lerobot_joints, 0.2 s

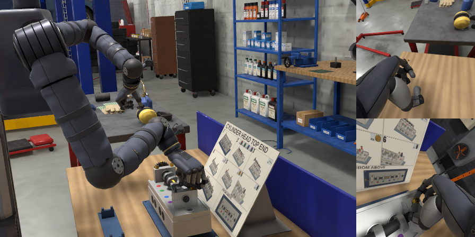R joints 17 12 -49 95 -16 -102 93, 466 -114 923, 0 1 -100, 64 -76 -1, 5, tips 17 31 106, 19 58 108, 6 44 64, -10 41 57, -22 41 52. L joints 97 57 -124 123 66 -101 -159, 412 364 1094, 36 14 -92, 54 -84 8, 12, tips 17 -28 106, 17 -66 108, 6 -44 74, -10 -40 66, -21 -39 59. Torso joints 901. Base. Camera 53 -1274 1452, 30 92 -23, 95 -32 -5
{"right_j1.pos": 17.4, "right_j2.pos": 11.6, "right_j3.pos": -48.8, "right_j4.pos": 95.3, "right_j5.pos": -16.2, "right_j6.pos": -101.7, "right_j7.pos": 92.8, "right_grip.pos": 5, "right_thumb_x.pos": 17.0, "right_thumb_y.pos": 31.4, "right_thumb_z.pos": 106.5, "right_index_x.pos": 18.6, "right_index_y.pos": 58.1, "right_index_z.pos": 108.0, "right_middle_x.pos": 6.3, "right_middle_y.pos": 44.2, "right_middle_z.pos": 63.6, "right_ring_x.pos": -9.6, "right_ring_y.pos": 41.3, "right_ring_z.pos": 57.0, "right_little_x.pos": -22.2, "right_little_y.pos": 40.9, "right_little_z.pos": 51.7, "left_j1.pos": 97.2, "left_j2.pos": 56.6, "left_j3.pos": -124.3, "left_j4.pos": 123.2, "left_j5.pos": 65.7, "left_j6.pos": -100.9, "left_j7.pos": -158.7, "left_grip.pos": 12, "left_thumb_x.pos": 17.5, "left_thumb_y.pos": -28.2, "left_thumb_z.pos": 106.3, "left_index_x.pos": 17.4, "left_index_y.pos": -66.1, "left_index_z.pos": 107.6, "left_middle_x.pos": 6.1, "left_middle_y.pos": -43.6, "left_middle_z.pos": 73.7, "left_ring_x.pos": -9.7, "left_ring_y.pos": -40.1, "left_ring_z.pos": 66.1, "left_little_x.pos": -21.2, "left_little_y.pos": -38.6, "left_little_z.pos": 59.5, "t1.pos": 900.8, "forward.pos": 0.0, "left.pos": 0.0, "turn_left.pos": 0.0}

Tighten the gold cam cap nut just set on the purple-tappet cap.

{"right_j1.pos": 17.5, "right_j2.pos": 11.6, "right_j3.pos": -48.7, "right_j4.pos": 95.2, "right_j5.pos": -16.2, "right_j6.pos": -102.0, "right_j7.pos": 92.7, "right_grip.pos": 9, "right_thumb_x.pos": 17.0, "right_thumb_y.pos": 30.4, "right_thumb_z.pos": 106.5, "right_index_x.pos": 17.5, "right_index_y.pos": 61.6, "right_index_z.pos": 108.4, "right_middle_x.pos": 6.3, "right_middle_y.pos": 44.5, "right_middle_z.pos": 63.2, "right_ring_x.pos": -9.7, "right_ring_y.pos": 41.3, "right_ring_z.pos": 57.1, "right_little_x.pos": -22.0, "right_little_y.pos": 40.9, "right_little_z.pos": 51.8, "left_j1.pos": 97.2, "left_j2.pos": 56.6, "left_j3.pos": -124.2, "left_j4.pos": 123.2, "left_j5.pos": 65.7, "left_j6.pos": -100.9, "left_j7.pos": -158.6, "left_grip.pos": 12, "left_thumb_x.pos": 17.5, "left_thumb_y.pos": -27.4, "left_thumb_z.pos": 106.2, "left_index_x.pos": 17.1, "left_index_y.pos": -66.7, "left_index_z.pos": 107.5, "left_middle_x.pos": 6.0, "left_middle_y.pos": -43.7, "left_middle_z.pos": 74.0, "left_ring_x.pos": -9.7, "left_ring_y.pos": -40.1, "left_ring_z.pos": 65.9, "left_little_x.pos": -20.9, "left_little_y.pos": -38.7, "left_little_z.pos": 58.9, "t1.pos": 900.8, "forward.pos": 0.0, "left.pos": 0.1, "turn_left.pos": 0.0}
